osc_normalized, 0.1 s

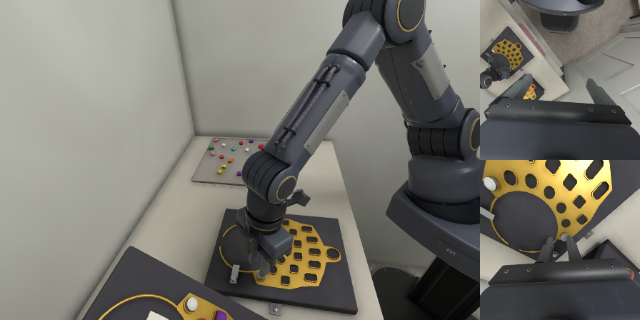R 525 -327 56, 10 -1 -100, 8 100 0, 26. L 376 31 467, 0 0 -100, 0 100 0, 110. Base. Camera 722 -117 518, -50 -65 -57, -77 64 -5

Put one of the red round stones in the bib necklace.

[-0.057, -0.118, 0.025, 0.000, 0.003, -0.049, 0.53, 0.000, 0.000, 0.000, 0.000, 0.000, 0.000, -1.00, 0.000, 0.000, 0.000]
